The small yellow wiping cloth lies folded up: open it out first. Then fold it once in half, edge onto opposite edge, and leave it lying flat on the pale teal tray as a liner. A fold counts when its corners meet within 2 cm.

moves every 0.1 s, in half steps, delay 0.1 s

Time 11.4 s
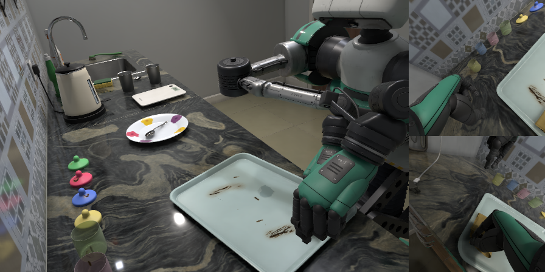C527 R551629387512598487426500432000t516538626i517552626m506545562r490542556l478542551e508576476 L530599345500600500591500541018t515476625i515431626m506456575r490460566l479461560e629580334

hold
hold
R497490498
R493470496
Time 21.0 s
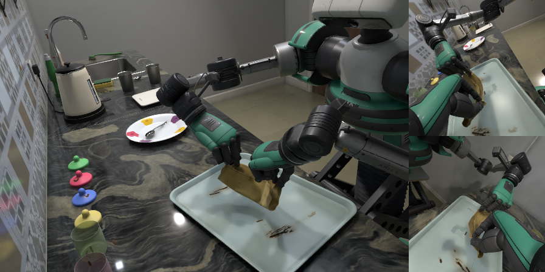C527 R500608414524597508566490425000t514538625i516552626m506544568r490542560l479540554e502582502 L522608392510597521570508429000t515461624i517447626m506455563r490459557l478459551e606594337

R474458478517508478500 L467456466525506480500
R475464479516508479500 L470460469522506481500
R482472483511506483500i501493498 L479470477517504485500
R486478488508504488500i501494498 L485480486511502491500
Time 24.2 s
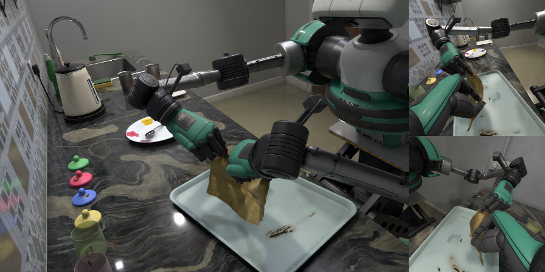C527 R494600409542589518559489420000t514539625i516553626m506544568r490542560l479540554e506574481 L514599384526588539568512428000t515461624i517447626m506455563r490457556l478458551e592593341

R520548518487498523500e478526577 L522546517477502516500
R535550530487498527500 L536550529472502520500
R543548536486498529500i501492497 L543548536474502521500
R547548538484498528500t502511497i502491497m500500499r500500499 L545548537477502521500
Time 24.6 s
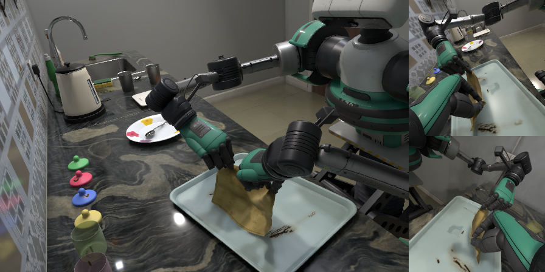C527 R497610413526596511561492421000t514539625i516553626m506544568r490542560l479540554e502579495 L519609387516596523565508425000t515461624i517447626m506455563r490457556l478458551e599595339

R548548536486498524500t501510497i501492497l500500499 L543548536479502517500
R545548534487498520500t501508498i501493498 L542548535482502517500
R540548531488498518500l500500501 L538546533486500515500
R536546529490498515500m500500501r500500501l500500501 L535544528488500511500
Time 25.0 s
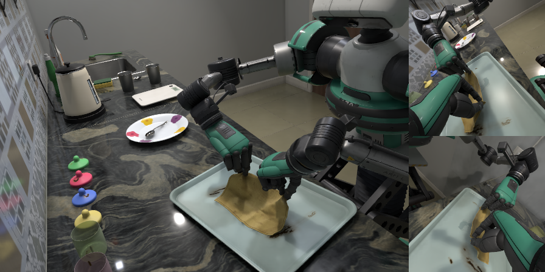C527 R507621420508600501563496423000t514539625i516553626m506544567r490541560l479540554e503586516 L528621395502600508564504423000t515461624i517447626m506455563r490457556l478458551e613596337

R532540524492500512500e508510546 L530540524489500509500
R521534516497500508500 L520532518492500504500
R511524509 L512524510496500499500
R505514503 L503514502
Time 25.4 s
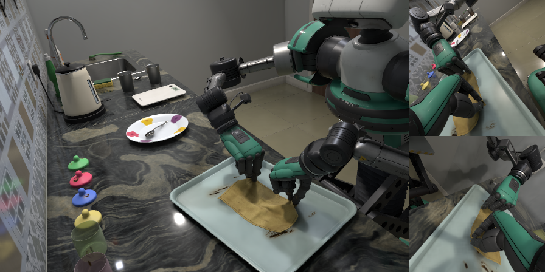C527 R511628424501600498564498423000t514539625i516552626m506544568r490541560l478540555e504588523 L532627398498600502564502423000t515461624i517447626m506455563r490457556l478458551e617596337

hold
L500502500
hold
hold
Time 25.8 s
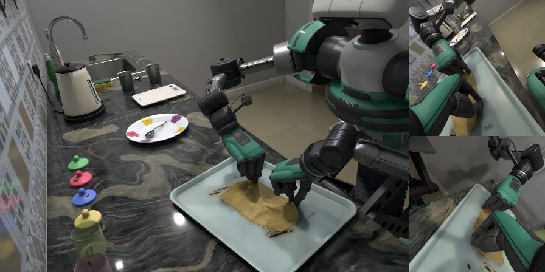C527 R511629424501600498564498423000t514539625i516553626m506544568r490541560l478540555e504588523 L532628399499600501564502423000t515461624i517447626m506455563r490457556l478458551e617596337

R496500502502500501500t501504498i500498499m500500502r500499501l501500501 L502502497t501495498i501505498m500500502r500501502l500501501
R494500506t501496499i499506500m500500504r500499503l500500502 L504502493t500504500i499495500m500501506r500501504l501502506
R494500506t501491499i499512500m500500505r500498504 L505502492t500509500i498489500m500503509r500503507l501502505
R496500507t501491499i498514499m500500504l500500502 L505502492t500511500i498488499m500501505r500502507
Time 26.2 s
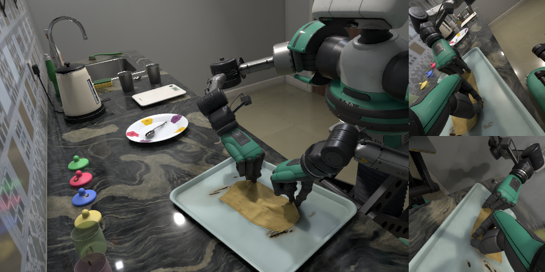C527 R511629425501600499564499423000t514537625i516553626m506544571r490540562l478540556e504588523 L533628398499600501564502423000t515462624i516445626m506456567r490458559l478460554e618596337

R496498507i499510498r500500502 L505502492t500510500i499489499m500500502r500501505l500500502
R495500508t500497500l500500502 L506502494t500508500i499492499m500500502r500500502l500500502
R493500507i500501500r500501501 L506502494t500506501i500498501m500500502r500500502
R496500507i500500501 L504502493t500498500i500502500m500499503r500500501l501500502
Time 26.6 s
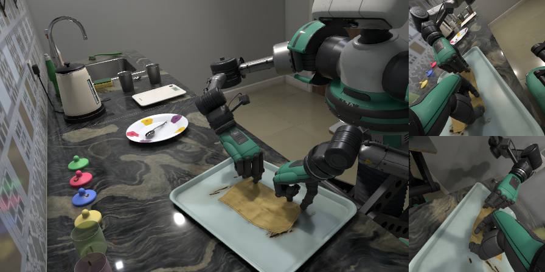C527 R510629426501600499564499423011t515528624i515565625m506544574r490540565l478540558e504588525 L534628397499600501564502423011t515471623i515433624m506457572r490460565l478461557e620595336

R498498503l501499501 L504502493t501492499i501507499m500499499r500500498l501500500
L502502497t501491498i501508498m500500497r500500497l501500498
Lr500500497
Lm500500497r500500497l500500498
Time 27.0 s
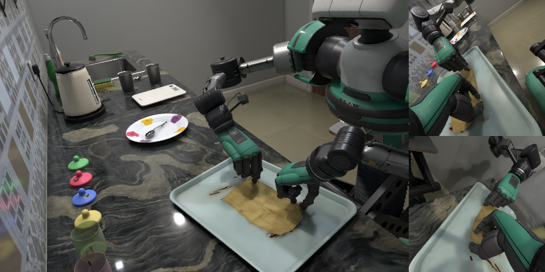C527 R509629427501600499564499423011t515528624i515565626m506544574r490540566l479539559e504588525 L535629396499600501564502423001t516464622i516439624m507457571r490460563l479461557e621594336

Lt500498500m500500497r500500497l500500498
Lm500500497r500500497l500500498
hold
R500500500 L502500497t500503501i500498501m500500501r500499500l501500500
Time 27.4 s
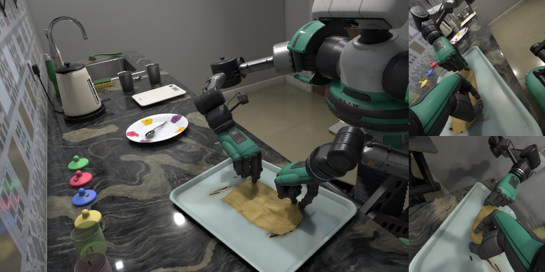C527 R509629427501600499564499423011t515528624i515565626m506544574r490540566l479539559e504588525 L535629396499600501564502423000t516462622i516441623m507457567r490460560l479461554e621594336

L503502495t499508502i499494502m500500502r500500502l500500502
L506502494t499512502i499492502m499500507r499499505l499499504
L506502494t499512502i499492501
L504504493t500510502i499493501r500499503
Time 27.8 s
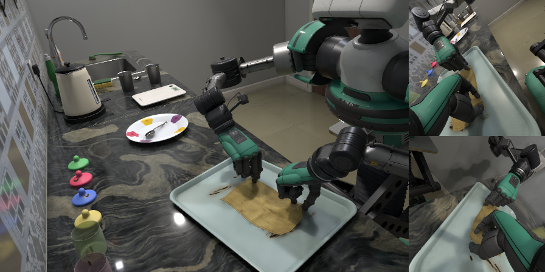C527 R509629427501600499564499423011t515528624i515565626m506544574r490540566l479539559e504588525 L535628395499600501564502423007t515468623i516436625m506457571r490460563l478460557e622594336

L504504493t500509501r500500502l501500501
Lt500509501
Lt500509501r500501501
Lt500509501l500501501
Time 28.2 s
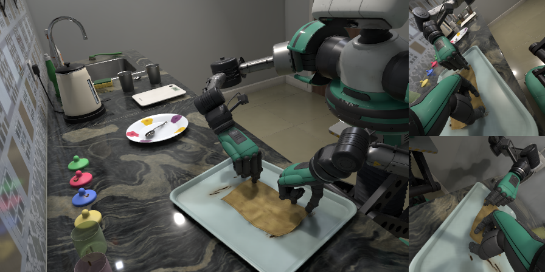C527 R509629427501600499564499423011t515528624i515565626m506544574r490540566l479539559e504588525 L536628394499600501564502423012t515472623i515432625m506457574r490459566l479460559e623593336

Lt500509502
R500496500t500498500i500502500 L501502498t500511502i499495501
R500482500500502500500t500496500i500504500 L501486498i499495500
R498468499499506497500 L501472496500496500500t500508501i499498500l501500500
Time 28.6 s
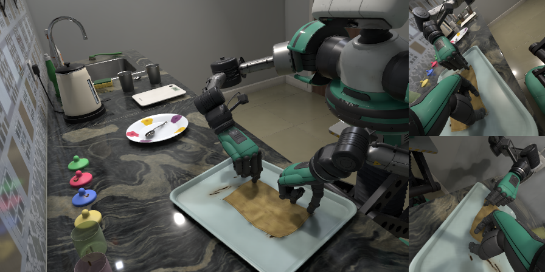C527 R509629427501600499564499423012t515527624i515566626m506544574r490540566l479539559e504588525 L536628394499600501564502423020t515478625i515429626m506457574r490460566l478461559e623593336

R497466498498518496500 L500466493503486502500t500500499i500501500
R494474498497528493500 L499472490506474502500t500495499i500502500
R491484499496536492500 L499482487509466501500t500494499
R489488498496538492500e507490529 L498488484511464502500t500495500
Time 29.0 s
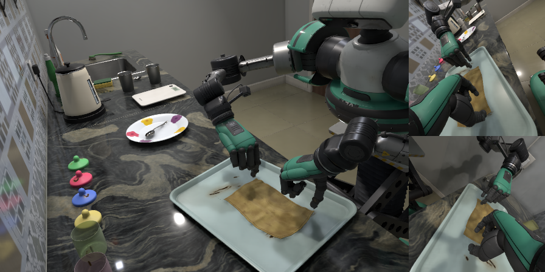C527 R508623426504600497552495415017t515524624i515569626m506544574r490540566l479539559e505586527 L536622393498600504573504432021t515480624i515429626m506457574r490460566l479461559e625590335

R489492498496540492500 L497492483511462502500
R491492496496538492500 L498492484509462501500
R492494497497538491500 L497492486509462501500
R492492497497538491500 L497492486509464501500
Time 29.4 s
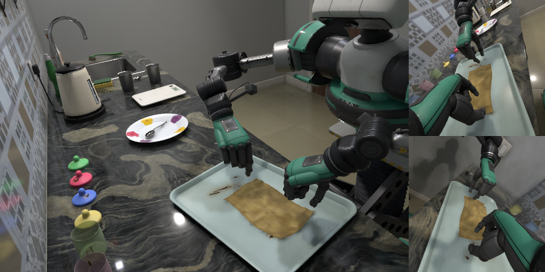C527 R506621425508599492526491404017t515524624i515569626m506544574r490540566l479539559e506585533 L535621390495599510588509454018t515476625i515430626m506457574r490460566l479461559e632585335

R491494496496540492500 L496494488509464501500
R492494495497540493500 L496496488507462500500
R493496496498538492500 L496496488507462500500
R494496494498538492500 L493496488507462500500
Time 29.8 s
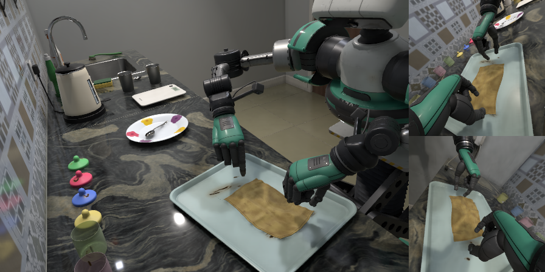C527 R504620424511599488498488401017t515524624i515569626m506544574r490540566l479539559e508584537 L534619387491599514597511480017t515476625i515430626m506457574r490460566l479461559e636582336

R496498492500540493500e501488503 L492496490508464498500
R495498489501540491500e498488496 L493498493507462497500
R495498489501538491500 L493498493508462496500
R498500489503538492500 L492500495508462496500
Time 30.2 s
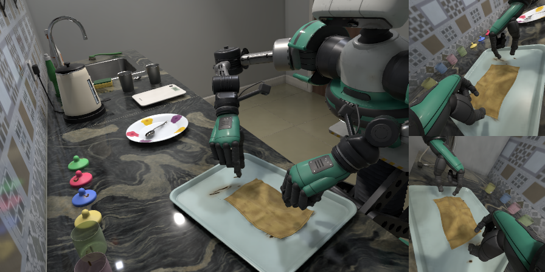C527 R503619422513598484467489406017t515524624i515569626m506544574r490540566l479539559e508582537 L533619385488598517599510510017t515476625i515430626m506457574r490460566l479461559e635583336

R498500489503540492500 L490500493506464494500e472518496
R499500487503540492500 L491502496506464494500
R499502487503540492500 L491502496506462494500
R499502487503538492500 L491502496506462494500
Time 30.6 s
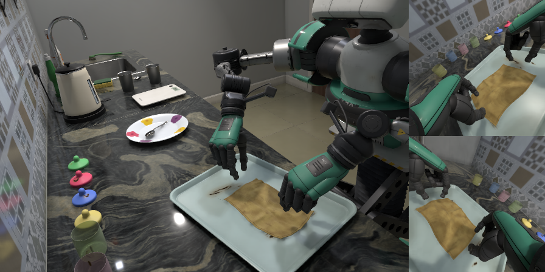C527 R503620420514597483444493417017t515524624i515569626m506544574r490540566l479539559e506582534 L531619384487597518594506533017t515476625i515430626m506457574r490460566l479461559e631586335

R499502487503538492500 L491502496506464494500
R499502487503536492500e490494467 L489502498506466494500
R499500490504528493500 L492500497505474496500
R500500493503520495500 L494500498502482497500
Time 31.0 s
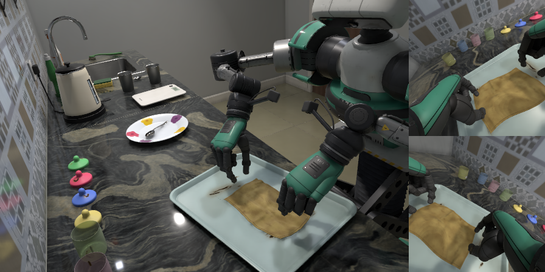C527 R503620417514597481425498434017t515524624i515569626m506544574r490540566l479539559e504582528 L528620383486597519583501556017t515476625i515430626m506457574r490460566l479461559e623591335

R501500496501510498500
hold
L500500500500500500500
hold
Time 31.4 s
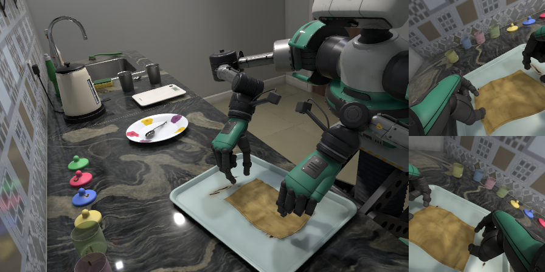C527 R502620416515597481420500440017t515524624i515569626m506544574r490540566l479539559e504582526 L528620383486597519580500560017t515476625i515430626m506457574r490460566l479461559e619593336

R502502501
R503514499 L505510496
R504526498 L507522493
R504528498501502498500 L510530492
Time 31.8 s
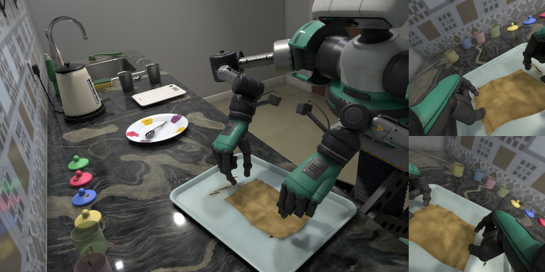C527 R503622416515597481421500439017t515524624i515569626m506544574r490540566l479539559e504582526 L528621382486597519580500560017t515476625i515430626m506457574r490460566l479461559e620593336

R504526498 L510532492
R503522499 L505526496
R503520499 L501520498
R502516501 L500514500
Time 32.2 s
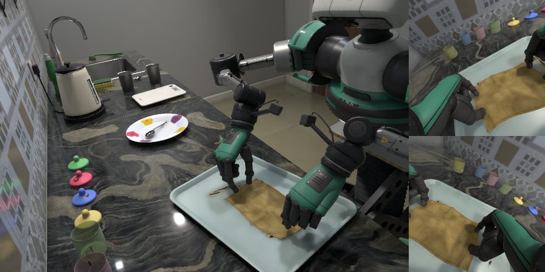C527 R503627416515597481420501440017t515524624i515569626m506544574r490540566l479539559e504585525 L530627381486597519580500560017t515476625i515430626m506457574r490460566l479461559e624593336

R500514500 L502512501
R500508500 L502508501
Li500501500
L500506500501500498500
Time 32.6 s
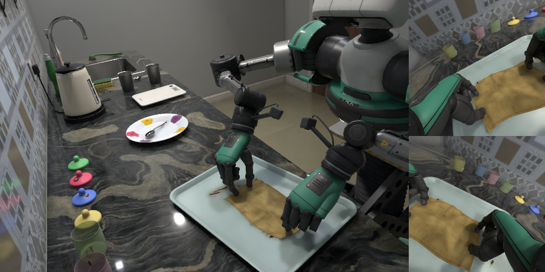C527 R503629416515597481420501440017t515524624i515569626m506544574r490540566l479539559e504586525 L530628381485597519580500560017t515475624i515429626m506457574r490460566l479461559e625593336

hold
Li500502499
Rt500504500i499497500 Lt500497500i500505500
R500504500t500506500i500494500 Lt500495500i500506500
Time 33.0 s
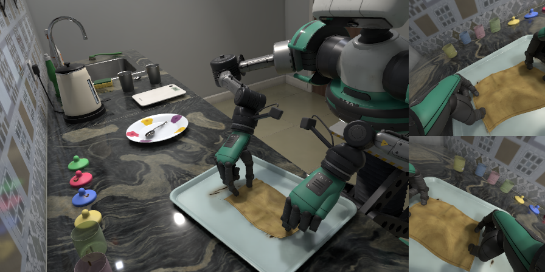C527 R503629416515597481420501440017t515524624i515569626m506544574r490540566l479539559e504586525 L530628381485597519580500560016t515475624i515431625m506457574r490460566l479461559e625593336

hold
Rt500505500i501493500 Lt499495500i500506500
Rt500505500i501494500 Lt499495500i500506500
Rt500505500i501494500 Lt499495500i500506500
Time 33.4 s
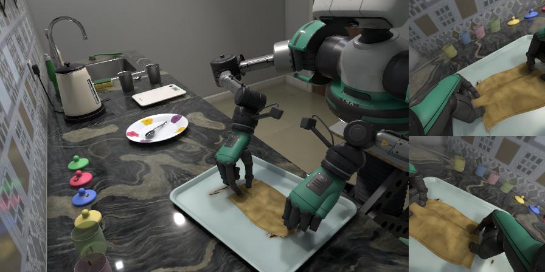C527 R504629416515597481420501440009t515529625i516562626m506544574r490540566l479539559e504586525 L530628381485597520580500560010t516471625i515436626m506457574r490460566l479461559e625593336

Rt500506500i501493500 Lt500494500i501507500
Rt499507500i500494500 L498506499t500493499i501507499
Rt499507499i500493499 Lt499492499i501507499
R498506499t499508499i500493498 Lt499492499i501506499
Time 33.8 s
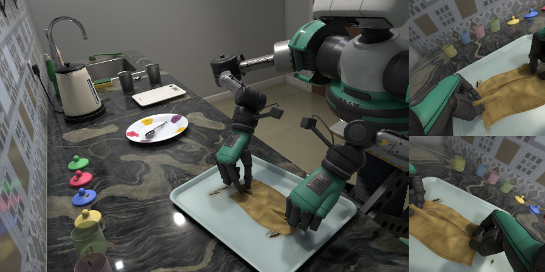C527 R504629416515597481420501440001t516533625i516554626m506544574r490540566l479539559e504586525 L530628381486597520580499560001t516467625i516445626m506457574r490460566l479461559e625593336

Rt499508499i501494498
Lt499494500i500503500
Rt499508499 Lt499494499i500503499
Rt499508499 Lt499492499i501505499
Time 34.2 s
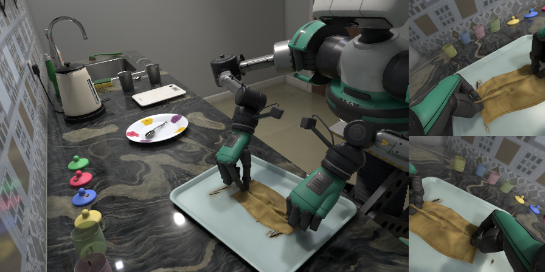C527 R504629416515597481420501440000t515538625i517549625m506544574r490540566l479539559e504586525 L530628381486597520580500560000t516463625i516448626m506457574r490460566l479461559e625593336

Li501504499
Rt500508499i500498500 Lt500491497i501506498r500500499
Rt500506498i500499500 Lt500486495i502511496m501500497r500500497l500500497
Rt500511496i501493498m500500498r500500498l500500499
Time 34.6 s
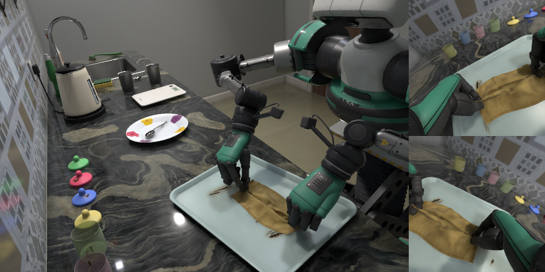C527 R504629416515597481420501440000t515540626i517551625m506544574r490540566l479539559e504586525 L530628381486597520580500560000t516462626i517448626m506457574r490460566l479461559e625593336

Rt501514495i502490496m500500497r500500497l500500497 Lm500500497r500500497
Rt501514496i502489496m500500497 Li501511496m500500497r500500497l501499498
Rm500500497r500500497l501500497 Lm500500497r500500497l501499498
Rm500500497r500500497 Lm500500497r500500497l501499498
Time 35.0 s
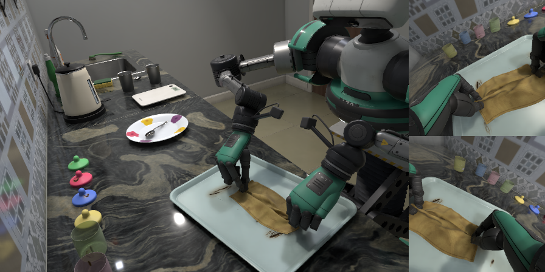C527 R504629416515597481420501440000t515542626i517551626m506544571r491540563l479539557e504586525 L530628381486597520580500560000t516462625i517448626m506457569r490460562l479460556e625593336

Rm500500497l501501498 Lm500500497r500500497l500500498
Rm500500497r500500497l500500498 Lm500500497l500500498
Rm500500497l500500498 Lm500500497r500499497l500500498
Rm500500497r499501497l500500498 Lm500500497l500499498
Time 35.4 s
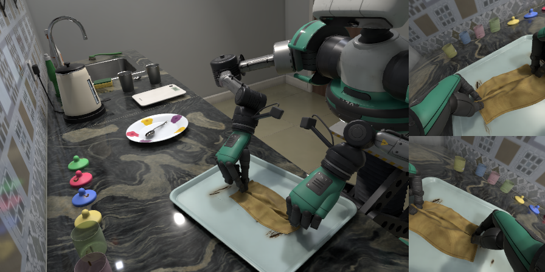C527 R504629416515597481420501440000t515542626i517551626m506544566r491540559l479540554e504586525 L530628381486597520580500560000t516462625i516448626m506457565r490460558l479460553e625593336

Rm500500497l500501498 Lm500499498
Rt500512496i501490496 Lr500499499
Rt500502498i500500499m500500503r500500502l500500502 Lm500499499
Rt500488499i499513500m500500506r500499504l501499506 Lr499498499
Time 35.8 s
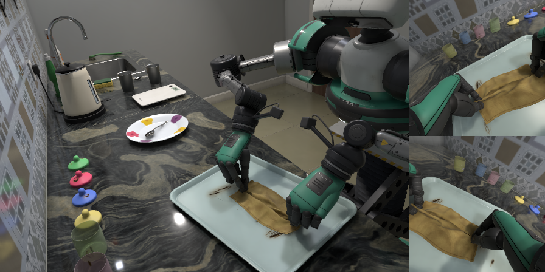C527 R504629416515597481420501440000t515542626i517551626m506544564r490541557l479541552e504586525 L530628381486597520580500560000t516462625i516448626m506456563r490459557l478459551e625593336

Rt500482499i498519500m500501508r500499508l500499504
Rt500480499i499518500m500500507
Rt499482499i499511500m500499504r500501503l500500502
Rt499487499i499507500m500500502r500501502l501499502
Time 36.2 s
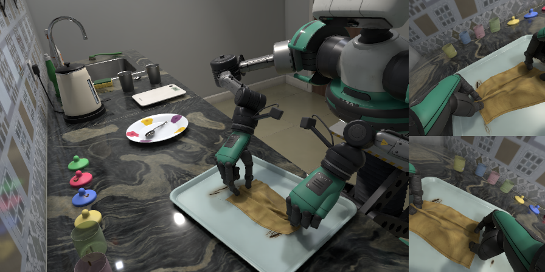C527 R504630416515597481420501440015t516526624i516568625m506544573r490540565l478539557e504586525 L530628381486597520580500560000t516462625i516448626m506455563r490458556l478459551e625593336

Rt499491499m500500501l500500502
Rt500498500l500500502
Rt500508501i500497500m500500499r500500499l500500501
Rt501514500i501492499m500500497r500500497l501500498
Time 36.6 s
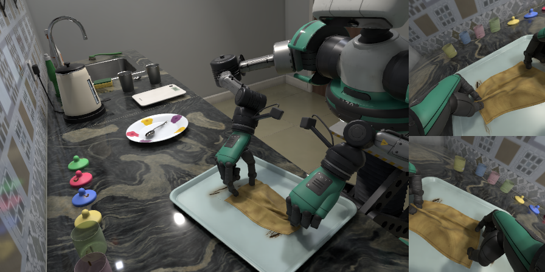C527 R504630416515597481420500440026t515517623i515571625m506544574r490541566l478539559e504587525 L530628381486597520580500560000t516462625i516448626m506455563r490458556l478459551e625593336

hold
Rt500509499m500500497r500500497
Ri500497500m500500497r500500497l501500497
R498502499t499501500i499500500m500500497r500500497
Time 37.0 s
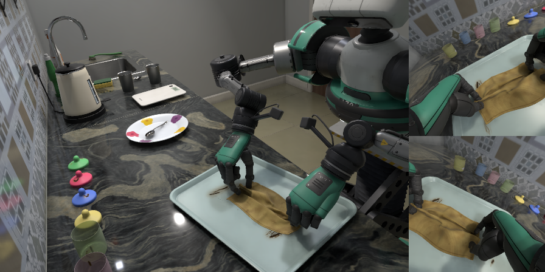C527 R504630416515597481420501440009t516530623i516564624m506544571r490540563l479539557e504587525 L530628381486597520580500560000t516462625i516448626m506455563r490458556l478459551e625593336

Rm500500497r500500497
Rr500501498l500501499
Rt499499501i500501501r500501499
Rt499498501i500502501m500500501r500501501l500501501
